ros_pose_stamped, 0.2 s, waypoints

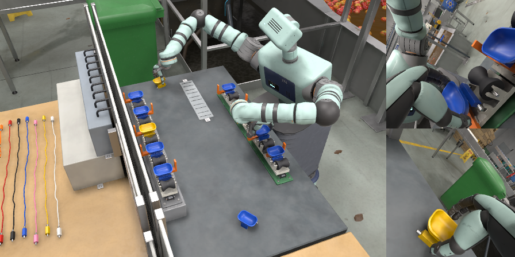R 503 -498 886, 0 0 -100, -7 -100 0, 57, tips 13 5 105, 18 74 105, 4 74 105. L 417 156 942, -19 -16 -97, 95 -30 -13, 56, tips 13 -4 104, 17 -72 105, 4 -73 105. Base. Camera 1245 803 1904, -43 -59 -68, -80 61 -2
right_pose: {position: {x: 0.5029, y: -0.4977, z: 0.8864}, orientation: {x: 0.999, y: -0.034, z: -0.001, w: 0.001}}
right_gripper: {position: 0.0571}
right_thumb: {thumb_x: 0.0126, thumb_y: 0.0046, thumb_z: 0.1049}
right_index: {index_x: 0.0177, index_y: 0.0741, index_z: 0.1052}
right_middle: {middle_x: 0.0038, middle_y: 0.0744, middle_z: 0.1055}
left_pose: {position: {x: 0.4169, y: 0.1558, z: 0.9425}, orientation: {x: 0.796, y: 0.593, z: -0.123, w: 0.007}}
left_gripper: {position: 0.0558}
left_thumb: {thumb_x: 0.0128, thumb_y: -0.0041, thumb_z: 0.1044}
left_index: {index_x: 0.0175, index_y: -0.0718, index_z: 0.1049}
left_middle: {middle_x: 0.0040, middle_y: -0.0731, middle_z: 0.1051}
base: {forward: 0.0000, left: 0.0000, turn_left: 0.000}

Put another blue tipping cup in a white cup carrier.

right_pose: {position: {x: 0.5037, y: -0.4982, z: 0.8857}, orientation: {x: 0.999, y: -0.034, z: -0.002, w: 0.001}}
right_gripper: {position: 0.0576}
right_thumb: {thumb_x: 0.0128, thumb_y: 0.0039, thumb_z: 0.1048}
right_index: {index_x: 0.0176, index_y: 0.0737, index_z: 0.1051}
right_middle: {middle_x: 0.0038, middle_y: 0.0746, middle_z: 0.1055}
left_pose: {position: {x: 0.4202, y: 0.1543, z: 0.9372}, orientation: {x: 0.795, y: 0.593, z: -0.131, w: -0.001}}
left_gripper: {position: 0.0411}
left_thumb: {thumb_x: 0.0138, thumb_y: -0.0221, thumb_z: 0.1035}
left_index: {index_x: 0.0175, index_y: -0.0602, index_z: 0.1044}
left_middle: {middle_x: 0.0043, middle_y: -0.0663, middle_z: 0.1040}
base: {forward: -0.0001, left: 0.0000, turn_left: 0.000}
